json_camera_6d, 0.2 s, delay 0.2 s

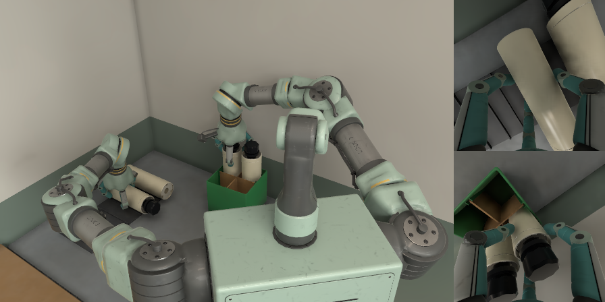R 16 7 1351, 3 63 78, 13 -78 62, 56, tips 0 -36 146, 31 17 146, -32 18 146. L -340 143 1413, -11 62 77, 57 -60 56, 62, tips 0 50 147, 28 -18 145, -28 -18 145. Base. Camera 1676, -3 -84 -54
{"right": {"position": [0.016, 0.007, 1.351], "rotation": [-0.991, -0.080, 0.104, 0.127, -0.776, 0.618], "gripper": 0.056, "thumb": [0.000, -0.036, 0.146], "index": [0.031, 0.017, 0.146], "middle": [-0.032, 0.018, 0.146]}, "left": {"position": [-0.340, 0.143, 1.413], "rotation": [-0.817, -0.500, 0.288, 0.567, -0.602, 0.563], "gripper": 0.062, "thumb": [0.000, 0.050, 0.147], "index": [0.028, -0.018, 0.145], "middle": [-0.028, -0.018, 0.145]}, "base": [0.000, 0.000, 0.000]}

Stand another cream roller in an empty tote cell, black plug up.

{"right": {"position": [0.016, 0.007, 1.351], "rotation": [-0.991, -0.080, 0.103, 0.127, -0.776, 0.618], "gripper": 0.064, "thumb": [0.000, -0.040, 0.147], "index": [0.035, 0.020, 0.146], "middle": [-0.036, 0.021, 0.146]}, "left": {"position": [-0.334, 0.084, 1.374], "rotation": [-0.846, -0.457, 0.274, 0.528, -0.648, 0.550], "gripper": 0.047, "thumb": [0.000, 0.026, 0.142], "index": [0.025, -0.002, 0.142], "middle": [-0.021, 0.000, 0.140]}, "base": [0.000, 0.000, 0.000]}
